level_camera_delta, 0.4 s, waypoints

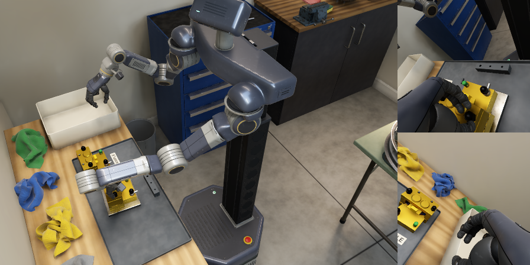R -435 1035 1225, 0 100 0, -88 0 -48, 29, tips 15 25 124, 24 69 125, 6 68 125, -10 40 66, -21 39 59. L -325 1148 826, -1 100 0, -20 0 -98, 20, tips 16 -28 124, 24 -63 125, 6 -64 125, -10 -43 56, -22 -42 51. Base. Camera 1272, 0 71 71, 100 0 0

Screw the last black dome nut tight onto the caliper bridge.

R500500500500500500501t500499500i500501500m500501500r500500500l500500500 L500500501500405499508t499503500i500495500m500496500r500504508l500501506 B500500500
